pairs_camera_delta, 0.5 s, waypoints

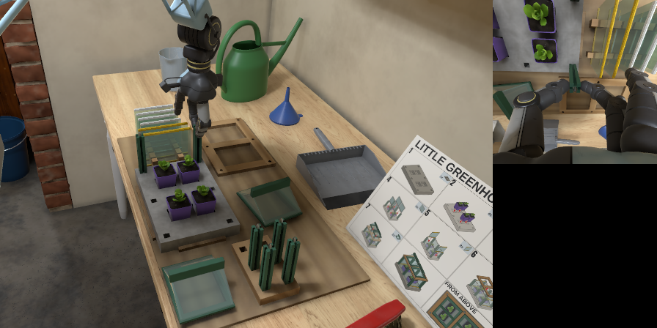R -137 -107 1218, -9 78 62, -38 -60 70, 17, tips 0 -22 175, 30 97 176, 0 19 177, -30 95 176. Base. Camera 787, 6 -82 -57

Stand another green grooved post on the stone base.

position x=+16 y=-23 z=-56 rotation rx=+0.4 ry=-0.2 rz=+0.1 grip=+7 thumb thumb_x=+0 thumb_y=-4 thumb_z=+0 index index_x=+0 index_y=+12 index_z=-7 middle middle_x=+0 middle_y=+4 middle_z=-1 ring ring_x=+0 ring_y=+13 ring_z=-7 | base forward=+0 left=+0 turn_left=+0.0
